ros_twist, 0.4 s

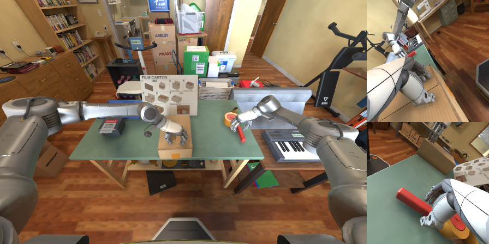R 675 -378 838, 0 0 -100, 0 100 0, 45, tips 13 20 135, 25 81 136, 6 81 135, -11 82 131. L 512 39 920, -1 0 -100, -4 100 0, 40, tips 14 -25 133, 25 -81 135, 6 -82 135, -11 -85 131. Base. Head 0 46. Camera 136 -2 1466, 70 0 -72, 0 -100 0

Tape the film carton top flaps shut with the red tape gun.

right_twist: {linear: {x: 0.000, y: 0.002, z: -0.031}, angular: {x: 0.00, y: 0.00, z: 0.00}}
right_gripper: {position: 0.045}
right_thumb: {thumb_x: 0.000, thumb_y: 0.000, thumb_z: 0.000}
right_index: {index_x: 0.000, index_y: 0.000, index_z: 0.000}
right_middle: {middle_x: 0.000, middle_y: 0.000, middle_z: 0.000}
right_ring: {ring_x: 0.000, ring_y: 0.000, ring_z: 0.000}
left_twist: {linear: {x: 0.000, y: 0.000, z: 0.000}, angular: {x: 0.00, y: 0.00, z: 0.00}}
left_gripper: {position: 0.047}
left_thumb: {thumb_x: 0.000, thumb_y: 0.000, thumb_z: 0.000}
left_index: {index_x: 0.000, index_y: 0.000, index_z: 0.000}
left_middle: {middle_x: 0.000, middle_y: 0.000, middle_z: 0.000}
left_ring: {ring_x: 0.000, ring_y: 0.000, ring_z: 0.000}
cmd_vel: {linear: {x: 0.000, y: 0.000}, angular: {z: 0.000}}
head: {pan: 0.00, tilt: 0.00}
